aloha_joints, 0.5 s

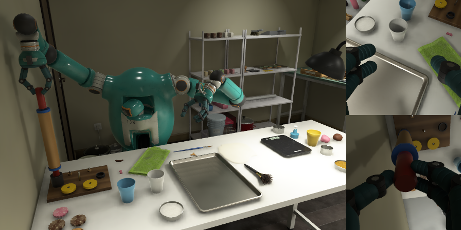R joints 135 65 -100 55 119 -112 -82, 507 -331 430, 0 0 -100, -17 99 0, 18, tips 0 -18 144, 12 17 146, -12 18 146. L joints 19 73 21 131 -81 71 -94, 402 250 265, 51 -60 -61, -77 -64 -1, 65, tips 0 42 145, 12 -40 146, -12 -40 146. Torso joints 474. Base. Camera 1489 131 652, -94 4 -33, 5 100 -3
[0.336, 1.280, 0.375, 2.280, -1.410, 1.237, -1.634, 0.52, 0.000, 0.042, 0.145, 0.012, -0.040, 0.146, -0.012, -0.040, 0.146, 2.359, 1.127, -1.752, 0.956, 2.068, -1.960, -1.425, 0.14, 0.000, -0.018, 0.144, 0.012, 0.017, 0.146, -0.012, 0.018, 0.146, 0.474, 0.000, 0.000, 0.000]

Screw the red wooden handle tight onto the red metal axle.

[0.336, 1.279, 0.368, 2.279, -1.412, 1.235, -1.635, 0.52, 0.000, 0.042, 0.145, 0.012, -0.041, 0.147, -0.012, -0.041, 0.147, 2.411, 1.123, -1.878, 0.976, 2.139, -1.914, -0.333, 0.02, 0.000, -0.005, 0.139, 0.012, 0.006, 0.143, -0.012, 0.006, 0.143, 0.475, 0.000, 0.000, 0.000]
